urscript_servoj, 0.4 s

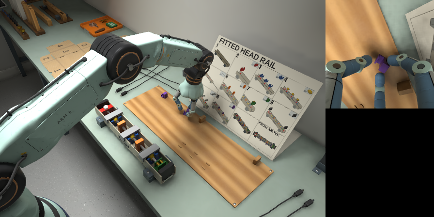R joints 9 56 54 9 65 57, 626 -67 30, -5 13 -99, 35 -93 -14, 31, tips 0 -23 147, 20 12 147, -20 12 147. Torso joints 252. Base. Camera -44 -484 752, 57 46 -67, 61 -79 -2
servoj([0.1489, 0.9811, 0.9381, 0.1587, 1.1372, 0.9866])
rq_move(200)
set_thumb([0.000, -0.023, 0.147])
set_index([0.020, 0.012, 0.147])
set_middle([-0.020, 0.012, 0.147])
set_torso([0.252])
set_base([0.000, 0.000, 0.0000])

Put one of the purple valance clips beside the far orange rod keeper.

servoj([0.1487, 0.9822, 0.9381, 0.1587, 1.1356, 0.9868])
rq_move(217)
set_thumb([0.000, -0.018, 0.147])
set_index([0.016, 0.010, 0.147])
set_middle([-0.016, 0.009, 0.147])
